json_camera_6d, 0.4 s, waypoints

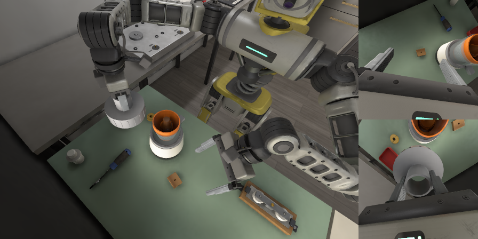R -172 -61 492, -7 55 83, 41 78 -48, 52. L 74 141 454, -64 51 57, -18 -83 53, 110. Base. Camera 696, 6 -55 -83
{"right": {"position": [-0.172, -0.061, 0.492], "rotation": [0.912, -0.305, 0.276, 0.406, 0.777, -0.482], "gripper": 0.052}, "left": {"position": [0.074, 0.141, 0.454], "rotation": [-0.747, -0.236, -0.621, -0.181, -0.827, 0.533], "gripper": 0.110}, "base": [0.000, 0.000, 0.000]}

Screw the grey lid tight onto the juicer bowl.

{"right": {"position": [-0.122, -0.065, 0.487], "rotation": [0.645, -0.615, 0.453, 0.761, 0.567, -0.314], "gripper": 0.042}, "left": {"position": [0.074, 0.140, 0.454], "rotation": [-0.747, -0.237, -0.622, -0.181, -0.827, 0.533], "gripper": 0.110}, "base": [-0.001, 0.000, 0.000]}
